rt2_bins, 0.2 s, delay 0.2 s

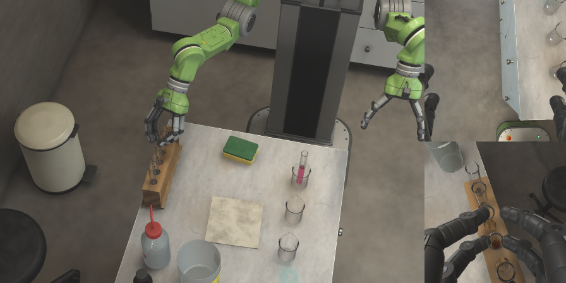R 651 -372 168, 63 -19 -75, -29 -96 0, 10, tips 18 -13 147, 18 13 147, -18 14 147, -18 -14 147. L 550 244 266, 52 -3 -85, -5 -100 0, 126, tips 18 74 147, 18 -74 147, -18 -74 147, -18 74 147. Camera 1717 15 1673, -58 -13 -80, -22 98 0

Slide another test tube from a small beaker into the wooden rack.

0 128 129 145 128 128 128 137 128 119 128 128 137 128 128 142 131 128 114 131 128 128 128 128 128 128 0 128 128 128 128 128 128 128 128 128 128 128 128
